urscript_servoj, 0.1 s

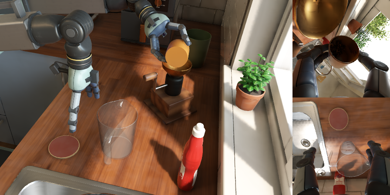R joints 0 104 231 0 -104 -90, 683 -170 171, 0 0 -100, 0 100 0, 126, tips 0 -75 146, 12 74 147, -12 74 147. L joints 5 98 262 55 -53 159, 897 78 265, 71 -60 -37, 63 31 71, 64, tips 0 44 145, 12 -35 146, -12 -39 147. Torso joints 661. Camera 945 -722 693, -13 78 -62, 97 22 7
servoj([-0.0002, 1.8121, 0.231, 0.0000, -1.8124, -1.5704]) # right
rq_move(0) # right
set_thumb([0.000, -0.075, 0.146]) # right
set_index([0.012, 0.074, 0.147]) # right
set_middle([-0.012, 0.074, 0.147]) # right
servoj([0.0809, 1.7105, 0.262, 0.9616, -0.9275, 2.7794]) # left
rq_move(126) # left
set_thumb([0.000, 0.044, 0.145]) # left
set_index([0.012, -0.035, 0.146]) # left
set_middle([-0.012, -0.039, 0.147]) # left
set_torso([0.661])

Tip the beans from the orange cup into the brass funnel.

servoj([0.0988, 1.6912, 0.261, 1.0547, -0.9249, 2.8069]) # left
rq_move(156) # left
set_thumb([0.000, 0.026, 0.142]) # left
set_index([0.012, -0.019, 0.144]) # left
set_middle([-0.012, -0.023, 0.144]) # left
